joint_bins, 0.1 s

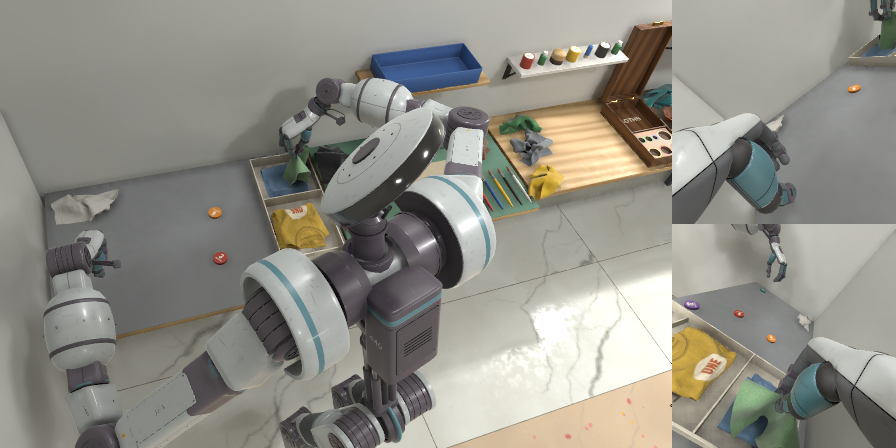R joints 81 54 -77 82 108 -57 -59, 736 -293 147, 1 1 -100, 28 96 1, 0, tips 21 49 154, 29 65 155, 4 59 154. L joints 22 48 -3 108 56 -64 -8, 642 404 142, 7 -3 -100, -92 39 -8, 31, tips 21 -33 153, 30 -84 154, 6 -84 154. Torso joints 524. Base. Camera -381 511 1531, 45 -42 -78, -58 -81 10

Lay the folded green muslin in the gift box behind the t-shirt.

129 125 126 127 126 129 129 0 128 128 128 128 128 128 128 128 128 129 128 128 128 128 128 128 66 128 128 128 128 128 128 128 128 128 127 128 128 128
